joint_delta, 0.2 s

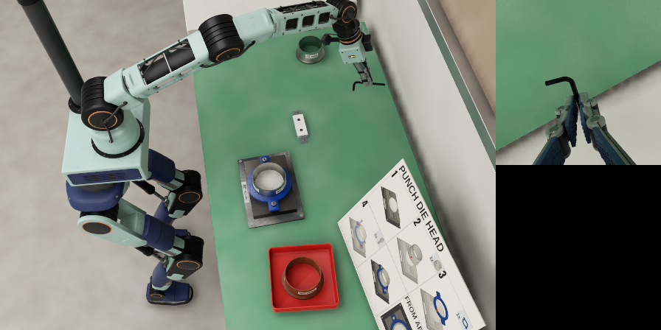R joints -5 61 27 52 -41 57 48, 760 168 111, 33 -8 -94, 24 97 0, 6. Torso joints 340. Base. Camera 446 -937 1446, -4 53 -85, 100 -6 -8

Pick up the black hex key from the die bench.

R566437512621508445457499 B500500500
